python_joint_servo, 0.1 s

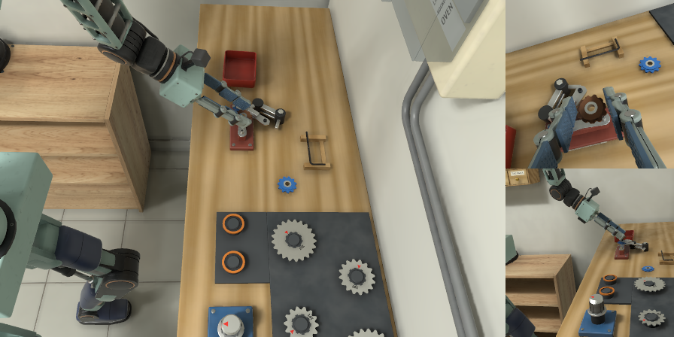R joints -35 34 24 125 -106 51 -34, 463 320 101, 76 1 -65, 1 -100 -1, 40. Torso joints 345. Base. Camera 440 -264 769, 6 55 -84, 100 -2 6
arm.servo_j([-0.605, 0.588, 0.413, 2.190, -1.856, 0.890, -0.589])
arm.gripper.move(0.040)
torso.move(0.345)
base.move(0.000, 0.000, 0.000)

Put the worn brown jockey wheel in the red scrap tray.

arm.servo_j([-0.661, 0.620, 0.434, 2.061, -1.718, 0.916, -0.713])
arm.gripper.move(0.030)
